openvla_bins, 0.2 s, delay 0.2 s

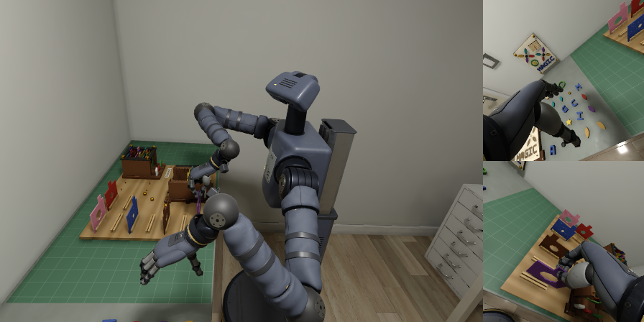R -168 128 1049, -12 88 46, -99 -8 -10, 0, tips 15 40 124, 24 54 125, 6 54 125, -10 40 60, -21 40 55. L -160 262 636, -7 88 47, 100 4 7, 96, tips 15 12 123, 21 -106 124, 4 -106 125, -13 -107 122, -28 -104 102. Base. Camera 784, 7 -88 -46

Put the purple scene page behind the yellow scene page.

119 94 139 131 127 130 0 128 128 128 128 128 128 128 128 128 128 128 128 128 128 128 128 128 128 128 128 128 255 128 128 128 128 128 128 128 128 128 128 128 128 128 128 128 128 128 128
